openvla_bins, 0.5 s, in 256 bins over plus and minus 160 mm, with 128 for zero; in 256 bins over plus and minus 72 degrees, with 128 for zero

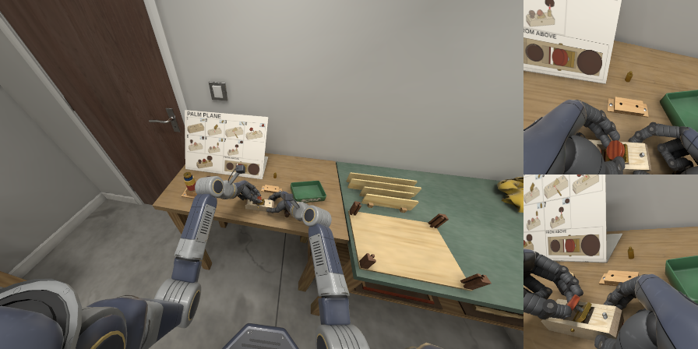R 36 133 740, -71 40 57, 19 -68 71, 32, tips 16 26 124, 24 72 125, 7 73 125, -10 43 56, -22 41 51. L -18 98 723, 70 59 40, 11 47 -88, 19, tips 15 -30 124, 23 -65 125, 6 -64 125, -10 -40 63, -21 -39 57. Base. Head 6 43. Camera 625, 0 -73 -68

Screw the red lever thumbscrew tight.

128 128 128 128 128 128 45 128 128 128 128 128 128 128 128 128 128 128 128 128 128 128 128 129 129 188 179 163 10 128 128 128 128 129 128 128 129 127 128 128 125 128 127 126 128 128 128 128 128
